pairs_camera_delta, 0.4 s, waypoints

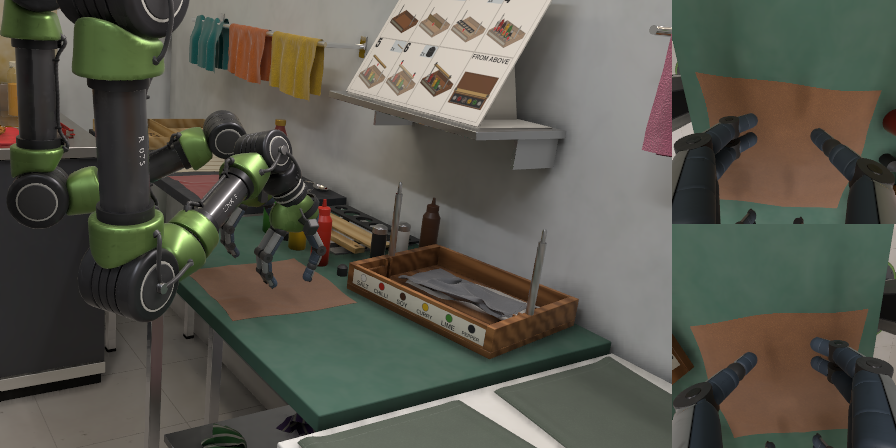R -84 92 1330, -11 96 28, -85 6 -52, 58, tips 0 -38 146, 12 37 147, -12 37 147. L -168 44 1461, -11 95 28, 85 -6 52, 58, tips 0 38 145, 12 -37 147, -12 -37 147. Base. Camera 532, 10 -95 -28

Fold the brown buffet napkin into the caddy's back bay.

R: position x=-2 y=+10 z=+3 rotation rx=+0.4 ry=+0.1 rz=-0.1 grip=-1 index index_x=+0 index_y=+0 index_z=+0 middle middle_x=+0 middle_y=+0 middle_z=+0 | L: position x=-2 y=+9 z=+5 rotation rx=+0.3 ry=+0.0 rz=-0.3 grip=-1 thumb thumb_x=+0 thumb_y=+0 thumb_z=+0 index index_x=+0 index_y=+0 index_z=+0 middle middle_x=+0 middle_y=+0 middle_z=+0 | base forward=+0 left=+0 turn_left=+0.0
